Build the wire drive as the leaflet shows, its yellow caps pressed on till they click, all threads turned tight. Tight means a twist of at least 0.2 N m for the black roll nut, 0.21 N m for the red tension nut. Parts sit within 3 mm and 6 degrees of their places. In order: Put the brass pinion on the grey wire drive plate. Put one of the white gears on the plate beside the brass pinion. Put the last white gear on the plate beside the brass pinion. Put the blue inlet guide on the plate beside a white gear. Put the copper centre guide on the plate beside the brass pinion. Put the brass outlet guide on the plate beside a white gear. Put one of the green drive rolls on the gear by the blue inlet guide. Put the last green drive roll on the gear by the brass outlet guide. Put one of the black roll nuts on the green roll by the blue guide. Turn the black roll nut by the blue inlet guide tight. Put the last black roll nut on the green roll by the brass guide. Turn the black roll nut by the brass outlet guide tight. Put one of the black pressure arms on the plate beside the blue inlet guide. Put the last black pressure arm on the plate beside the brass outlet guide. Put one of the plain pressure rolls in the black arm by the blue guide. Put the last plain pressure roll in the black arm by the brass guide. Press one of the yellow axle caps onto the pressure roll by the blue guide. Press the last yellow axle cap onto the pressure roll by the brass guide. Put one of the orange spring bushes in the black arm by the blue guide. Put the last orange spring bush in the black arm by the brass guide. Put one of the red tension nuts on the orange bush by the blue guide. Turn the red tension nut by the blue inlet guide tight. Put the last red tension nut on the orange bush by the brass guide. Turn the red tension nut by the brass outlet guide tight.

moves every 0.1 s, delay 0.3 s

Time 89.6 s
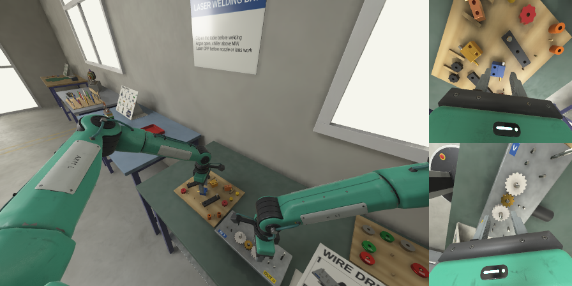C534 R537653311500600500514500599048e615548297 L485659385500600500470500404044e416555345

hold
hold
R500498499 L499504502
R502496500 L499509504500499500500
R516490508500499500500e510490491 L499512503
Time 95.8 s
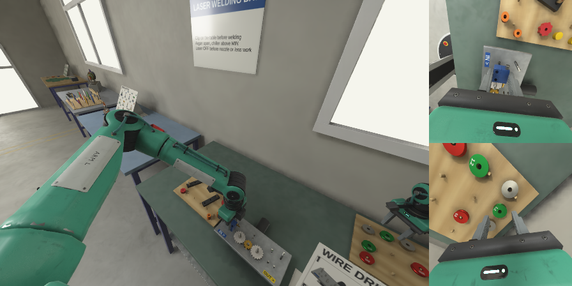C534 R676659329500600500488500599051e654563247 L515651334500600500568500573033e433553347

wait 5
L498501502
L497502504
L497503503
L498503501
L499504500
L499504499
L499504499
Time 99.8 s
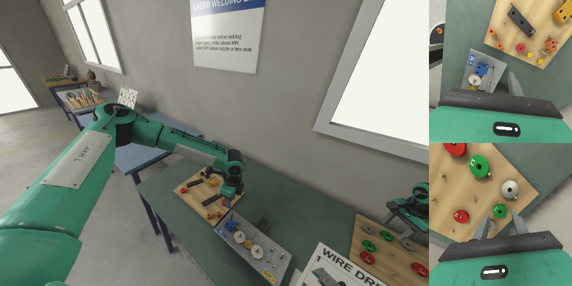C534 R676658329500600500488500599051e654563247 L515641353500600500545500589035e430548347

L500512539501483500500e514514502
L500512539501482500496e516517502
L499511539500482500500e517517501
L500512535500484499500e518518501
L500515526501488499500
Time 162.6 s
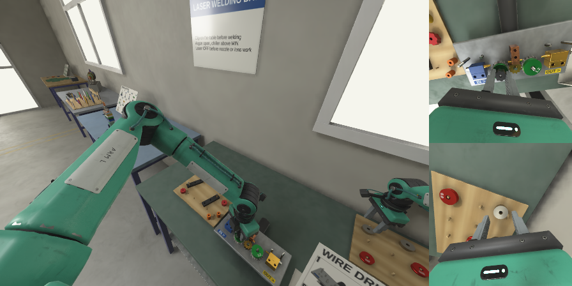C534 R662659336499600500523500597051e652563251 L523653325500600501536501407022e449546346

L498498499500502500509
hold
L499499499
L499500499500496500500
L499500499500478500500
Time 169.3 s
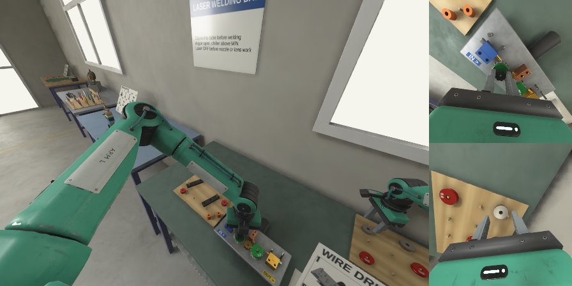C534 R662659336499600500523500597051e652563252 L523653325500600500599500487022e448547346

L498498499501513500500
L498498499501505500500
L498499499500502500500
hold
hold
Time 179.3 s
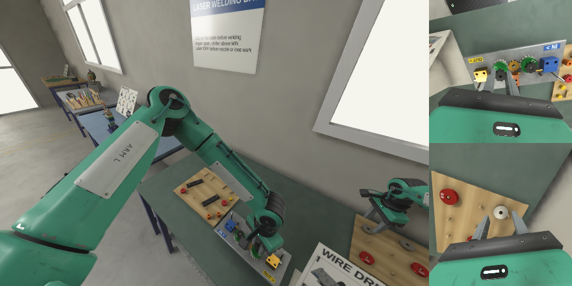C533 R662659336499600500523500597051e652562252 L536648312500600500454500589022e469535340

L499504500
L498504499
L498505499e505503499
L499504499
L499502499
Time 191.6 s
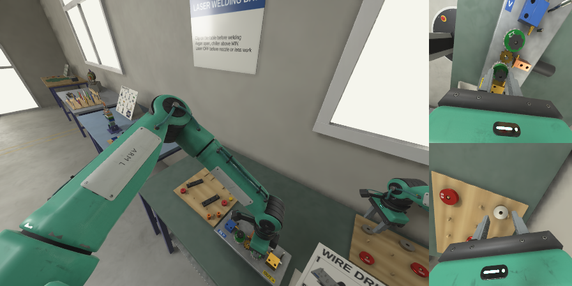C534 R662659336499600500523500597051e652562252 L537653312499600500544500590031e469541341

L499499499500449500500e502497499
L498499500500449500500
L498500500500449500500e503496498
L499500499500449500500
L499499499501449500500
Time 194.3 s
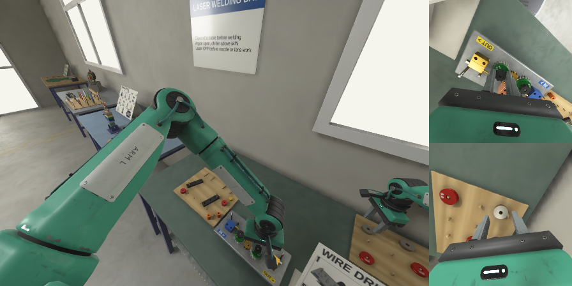C534 R662659336499600500523500597051e652562252 L537652312499600500409499541022e472536339

L499499499499551499500e496507503
L499499499499551499500
L499499499499551499500e495507503
L499499499499551499500
L499499499499551499500e496507503
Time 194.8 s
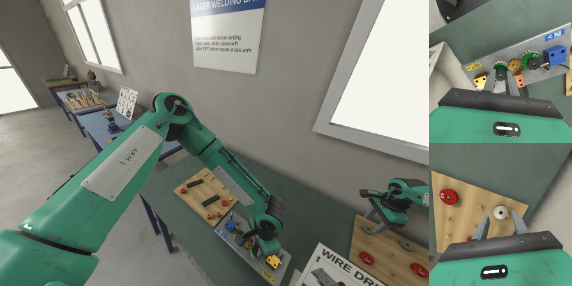C534 R662659336499600500523500597051e652562252 L537653312499600500483499599022e470539340

L499499499499551499500
L499499499499552499500e497506502
L499499499499552500500
L499499499499551500500e497504502
L499498499499551500500
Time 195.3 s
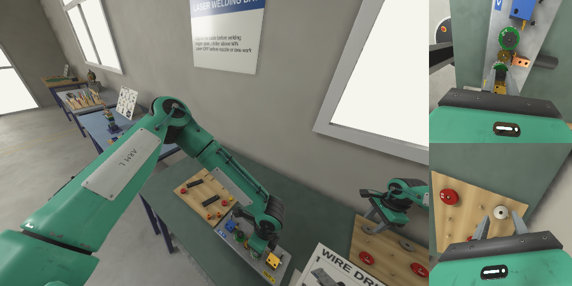C533 R662659336499600500523500597051e652562252 L537653312499600500572500569022e468542342

L499498499499551500500e497504502
L499498499499551500500
L499498499499551500500e497504502
L499498499499551500500
L499498499499551499500e498502501
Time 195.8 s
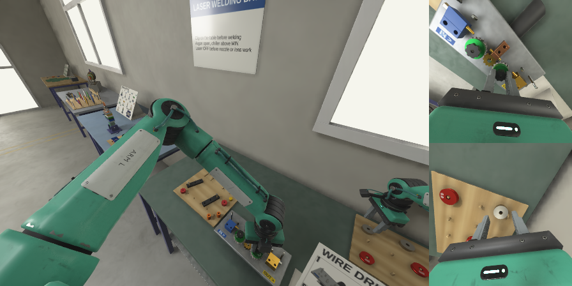C534 R662659336499600500523500597051e652562252 L537653312499600500598501478022e467544342

L499498499499551499500
L499498499499551499500e498503501
L499498499499551499500
L499498499499548499500e498503501
L499498499499530499500
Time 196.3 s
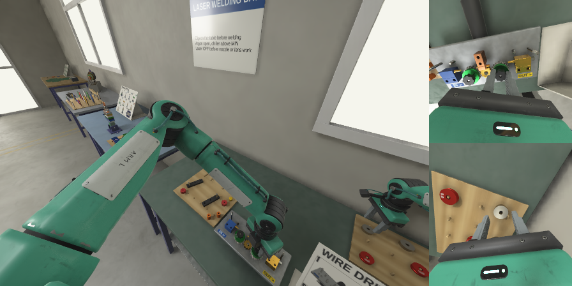C533 R662659336499600500523500597051e652562252 L537653312499600501536501407022e467545343

L499498499499510500510
L499498499500501500509
hold
hold
L498500499499496500500
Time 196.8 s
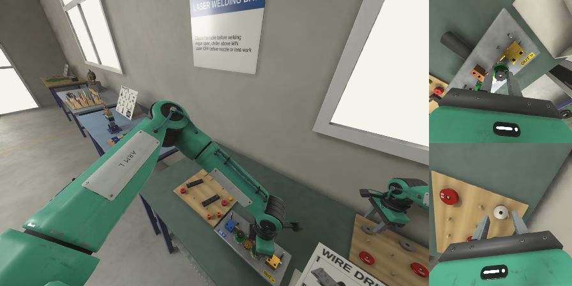C534 R662659336499600500523500597051e652562252 L537652312499600501481500402032e467545343

L498500499500478500500
L498499499500459500500e500501500
L499499499500451500500
L499499499500449500500e502498499
L499499499501449500500
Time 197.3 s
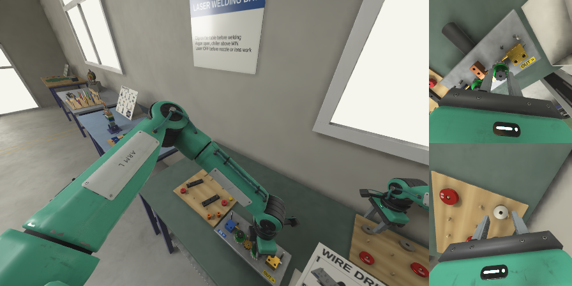C534 R662659336499600500523500597051e652562252 L537652312499600500505500400031e466545343

L499499499501449500500
L499499499500449500500e501501500
L498499499500449501500
L499499500500449501500e503500499
L499500499500449500500
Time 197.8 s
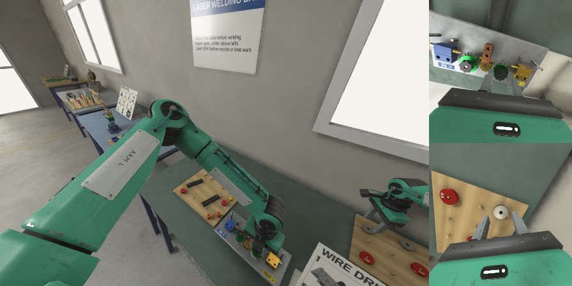C533 R662659336499600500523500597051e652562252 L537652312499600500585501448031e467544343

L499499499501449500500e502498499
L498499500501449501500
L499499500500449500500e502498499
L499499499500448500500
L499499499500449501500e502497499
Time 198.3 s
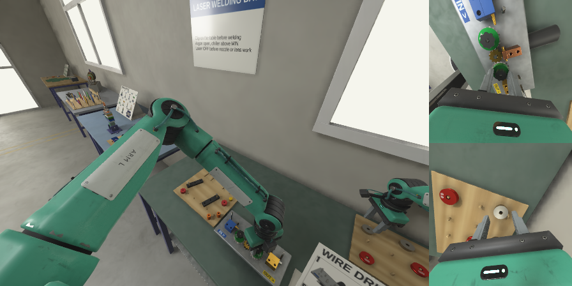C534 R662659336499600500523500597051e652562252 L537652312499600500591501542031e467543342

L498500499500449501500
L499499499500449500500e503497498
L499499499501449500500
L499499499501449500500
L499499499500449500500e504497498
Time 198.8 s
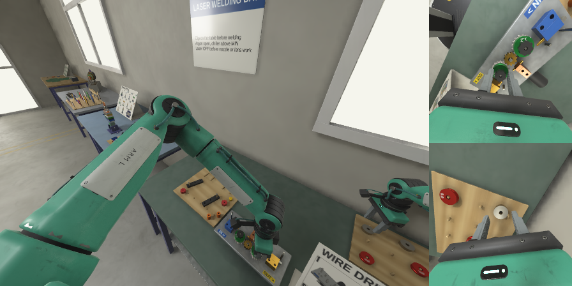C533 R662659336499600500523500597051e652562252 L537652312499600499516501599031e468541341

L498499499500449500500
L498499499500449500500e503495498
L499499499500449500500
L499499500500448501500e506497497
L499500499500448501500
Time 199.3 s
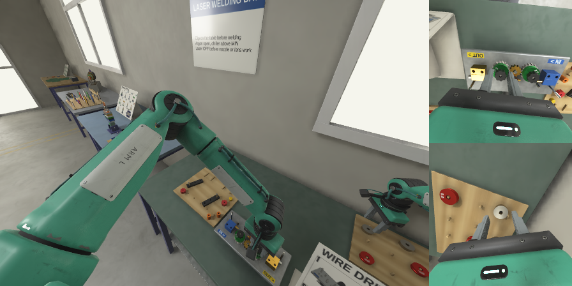C533 R662659336499600500523500597051e652562252 L537652312500600500427500568031e470538340

L499499499500449500500
L498499499500449500500e505494496
L498499500501453500500
L499499499501471500500
L499500499500490500500
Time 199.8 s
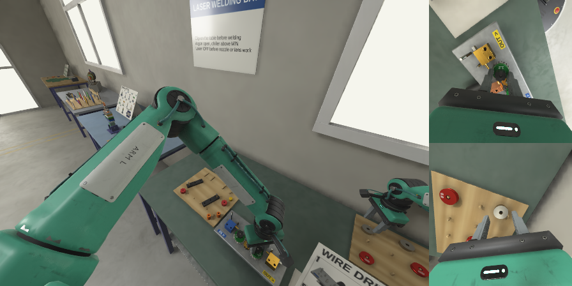C533 R662659336499600500523500597051e652562252 L537652312500600500403500476031e472536339

hold
L498499500500500500482
hold
hold
L499499498
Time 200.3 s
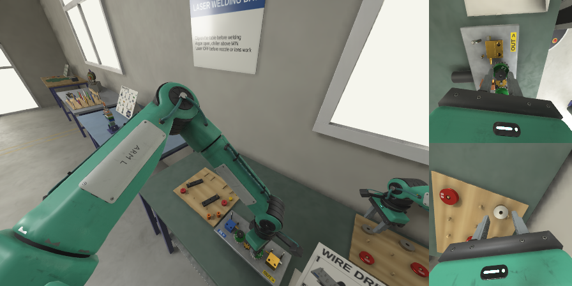C533 R662659336499600500523500597051e652562252 L537652312499600500417500444031e474533337

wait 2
L499499498500522499500
L499499498500545499500e495509505
L499499498500552499500
L499499498499553499500e496510504
L499499498499553499500
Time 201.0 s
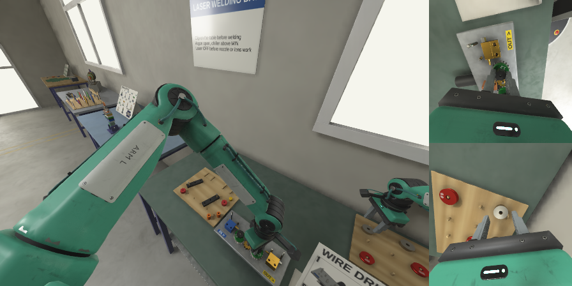C534 R662659336499600500523500597051e652562252 L537652312499600500407499464022e473534337

L499499498499553499500e495509504
L498499498499552499500
L498499498499552500500
L498499498499552500500e495508504
L498499498499552500500
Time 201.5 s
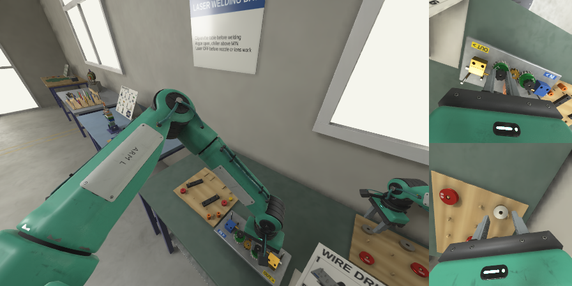C534 R662659336499600500523500597051e652562252 L537652312499600501419499559022e471537339

L498499498499553500500e496507503
L498499499498553500500
L498498499498552500500e497506502
L498498499499552500500
L498498499499552500500e498506502
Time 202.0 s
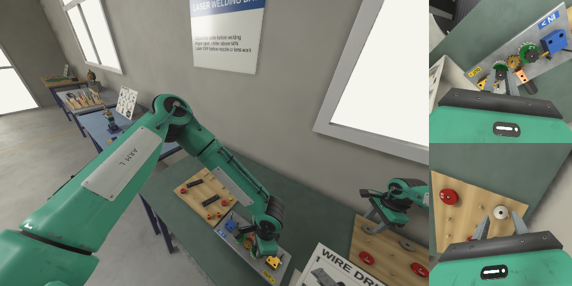C534 R662659336499600500523500597051e652562252 L537653312499600501507499600022e469540341

L498498499499552500500
L498498499499552500500e497504502
L498498500499552500500
L498498500499552500500e499505501
L498498500499550500500
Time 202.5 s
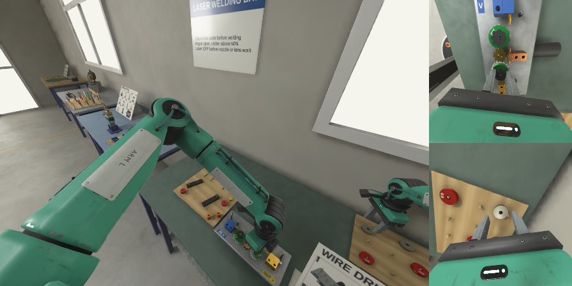C534 R662659336499600500523500597051e652562252 L537653312499600500587501549022e468543342

L499498500500539500500e499502501
L499498500500528500500
L499498500500523500500
L499498500500522500500e500501500
L499498500499522500500
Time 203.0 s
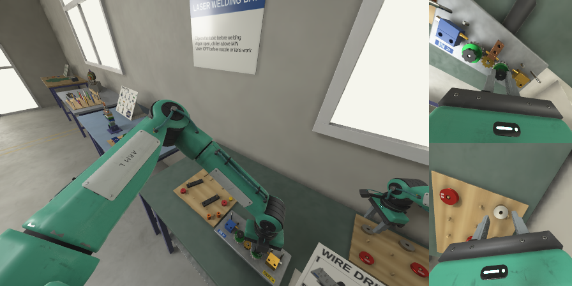C533 R662659336499600500523500597051e652562252 L537653312499600501594501466022e467545342

L499498500499520500500
L499498500500513499500
hold
hold
L499498500500501500510
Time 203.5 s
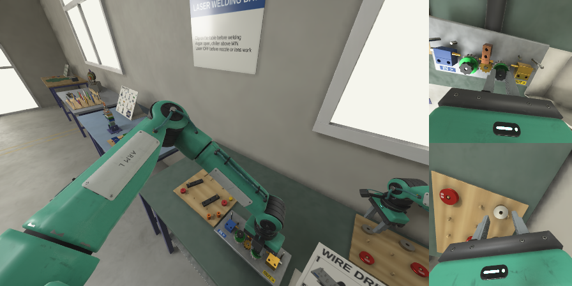C533 R662659336499600500523500597051e652562252 L537653312498600500574501433023e467545343

L499498500500501500508
L499499499500500499500
hold
hold
L499497499
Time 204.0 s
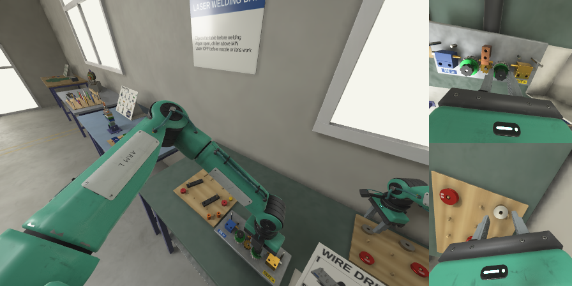C534 R662659336499600500523500597051e652562252 L537652312499600500572501431030e466545343

L499487499e498491499
L498476501500499499506e492483499
L492476509500494499500
L485482518500488500511
L480492525500484500500
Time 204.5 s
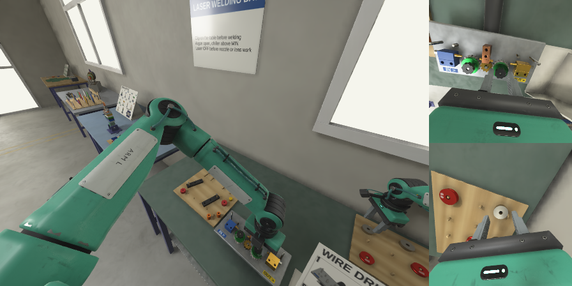C534 R662659336499600500523500597051e652562252 L537649312500600500573500431030e466543342

L479501528500482500508
L479504529500482500500e476502504
L479504529500482500507e477501503
L478505529500482500500e477504503
L478505529500482500508e479504502
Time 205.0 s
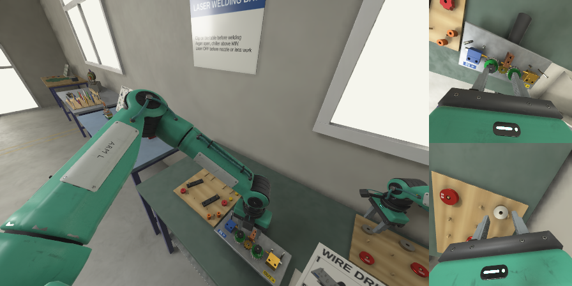C534 R662659336499600500523500597051e652562252 L528644325500600500588500453053e453538344

L478505529500483500500
L479505530501483500508
L479505530501482501500
L479505529500482500508e475519503
L478504529500482500500e474520502
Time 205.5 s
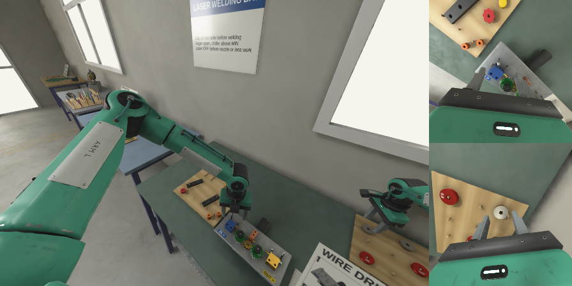C534 R662659336499600500523500597051e652562252 L517646341500600500599500485076e440539345

L477505530500482500508e481512500
L479505529500483500500e485506499
L479504529501483500508
L479505529501482500500
L479506528500482500505e484520500
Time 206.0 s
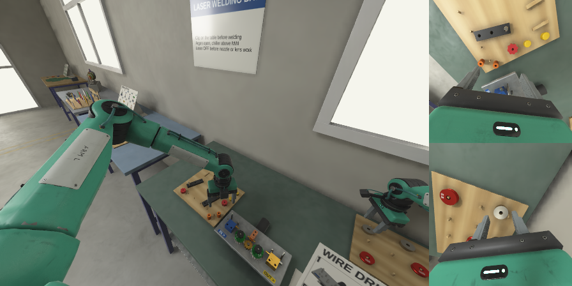C534 R662659336499600500523500597051e652562252 L506650358500600500598500520092e428545346

L481510523500485500500e486522500
L485514518500488500500
L493513510501493500500
L498510502
L500505499
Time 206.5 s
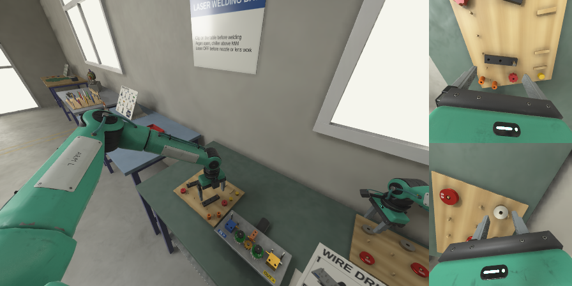C534 R662659336499600500523500597051e652562252 L495654373500600500587500549105e419552345

hold
hold
hold
hold
hold
hold
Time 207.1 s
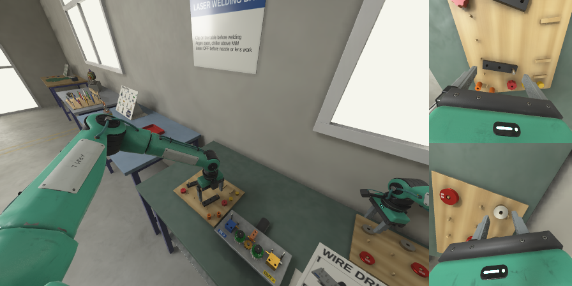C534 R662659336499600500523500597051e652562252 L495658375500600501585500553105e419555346

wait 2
L498508499
L498517498499499500500
L498520498
L499517499
L499513499
L499509499
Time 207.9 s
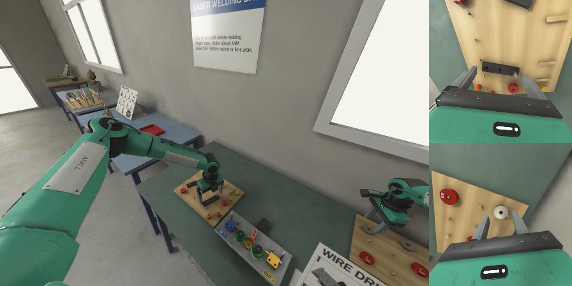C534 R662659336499600500523500597051e652562252 L494663374500600500585501553105e420558346

L499505499
L499501499500500499478
Le503499501
L498499500500500500500
L499499500
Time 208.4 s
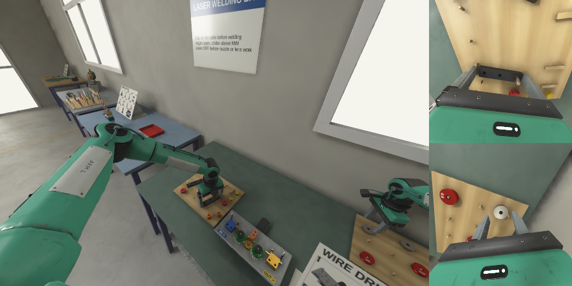C534 R662659336499600500523500597051e652562252 L494669374500600500585500553105e422562346

hold
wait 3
L499497499
L499488499
L500476498500502500500
L505469491500511500500
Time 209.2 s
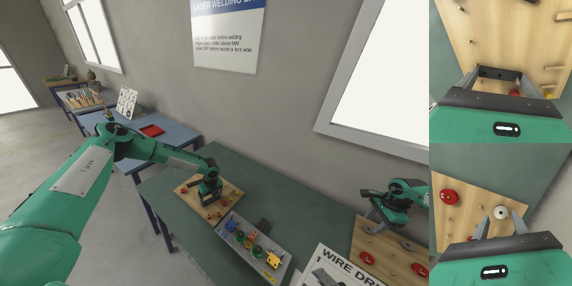C534 R662659336499600500523500597051e652562252 L494669374500600499585500553094e422562346

L512468482500522500500e504483500
L519473474500529500500e511484501
L524479469500531500500e515490502
L525482467500531500500e517493502
L524482467500532500500e519493502
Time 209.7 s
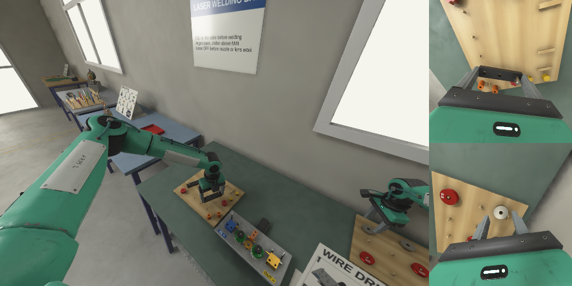C534 R662659335499600500523500597051e652562252 L497657370500600500593500538094e421555346

L524482467500532499500e518491501
L525483467499532499500e521492501
L524484468499531500500
L523484470500529500500
L518493475500524500500
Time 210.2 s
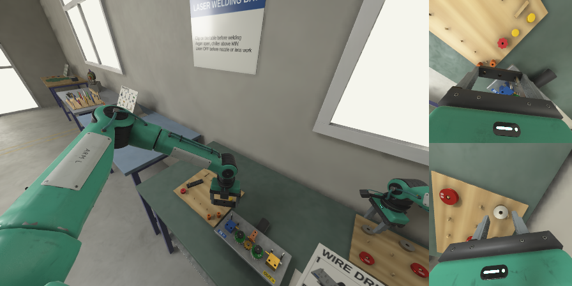C534 R662659336499600500523500597051e652562252 L511647353500600500597500478094e429548346

L513502482500518499500
L506507490500509499500e510506501
L501507496e506505501
L499504499500500500500e505502500
L498501499e502502500
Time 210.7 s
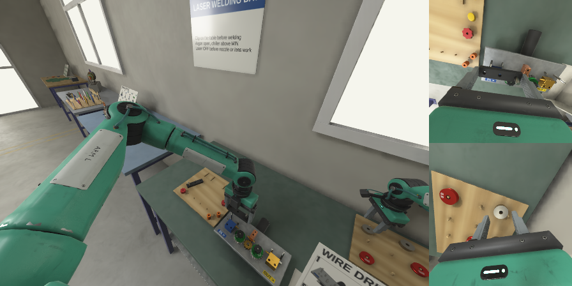C533 R662659336499600500523500597051e652562252 L523642339499600500575500434094e439547347

Le502502500
hold
hold
hold
hold
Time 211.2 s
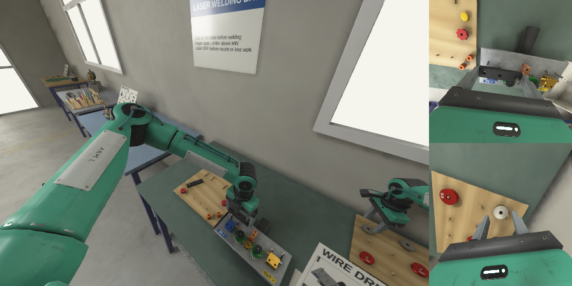C534 R662659336499600500523500597051e652562252 L523644338499600500573500432094e441547347

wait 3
L499501499
L499504500
L499505500
L499505499
L499505499
L499504499
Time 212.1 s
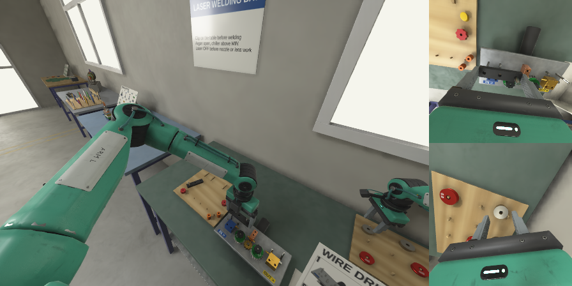C534 R662659336499600500523500597051e652562252 L523646338499600500573500432094e441548347

L499504499
L499504499
L499504500
L499504500
L498505499
